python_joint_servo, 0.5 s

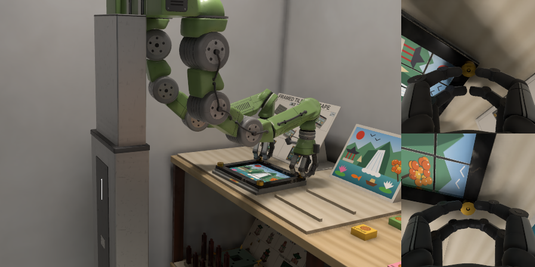R joints -8 8 39 58 132 132 121, 551 -134 45, 0 1 -100, 95 31 0, 18, tips 19 -17 131, 18 18 130, -18 6 130, -18 -5 129. L joints -11 13 24 72 126 139 -7, 541 112 47, 0 0 -100, 81 59 0, 20, tips 18 18 131, 18 -18 130, -18 -9 128, -18 10 127. Torso joints 707. Base. Camera -559 -1414 581, 45 86 -22, 89 -46 3
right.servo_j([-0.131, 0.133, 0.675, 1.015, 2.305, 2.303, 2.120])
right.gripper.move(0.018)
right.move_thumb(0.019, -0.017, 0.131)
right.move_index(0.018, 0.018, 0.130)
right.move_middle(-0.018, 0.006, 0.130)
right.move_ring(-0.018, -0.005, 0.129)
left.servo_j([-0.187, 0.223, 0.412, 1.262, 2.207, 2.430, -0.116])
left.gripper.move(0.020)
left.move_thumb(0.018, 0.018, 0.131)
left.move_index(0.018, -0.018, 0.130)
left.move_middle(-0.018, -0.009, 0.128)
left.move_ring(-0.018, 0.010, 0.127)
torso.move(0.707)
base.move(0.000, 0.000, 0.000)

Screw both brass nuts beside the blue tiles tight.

right.servo_j([-0.128, 0.132, 0.677, 1.016, 2.304, 2.304, 2.114])
right.gripper.move(0.003)
right.move_thumb(0.019, -0.007, 0.125)
right.move_index(0.015, 0.003, 0.123)
right.move_middle(-0.018, -0.005, 0.122)
right.move_ring(-0.018, 0.005, 0.122)
left.servo_j([-0.146, 0.302, 0.271, 1.336, 2.186, 2.457, 0.964])
left.gripper.move(0.005)
left.move_thumb(0.018, 0.015, 0.129)
left.move_index(0.018, -0.011, 0.128)
left.move_middle(-0.018, -0.011, 0.128)
left.move_ring(-0.018, 0.012, 0.129)
